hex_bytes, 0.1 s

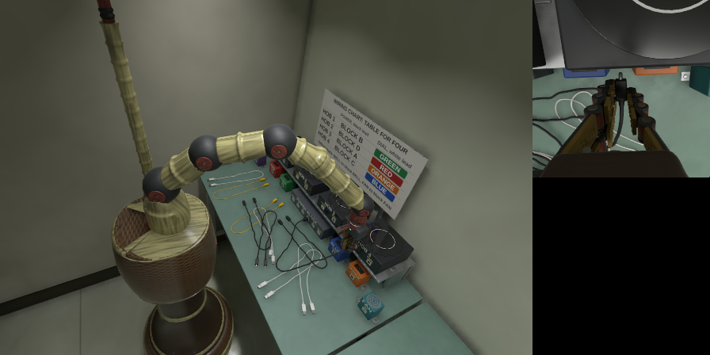R 423 993 714, 8 100 4, 44 0 -90, 15. Base. Camera 1164, 4 65 76, 100 -7 0

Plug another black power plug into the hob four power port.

84D7FC813800800800F19800800800
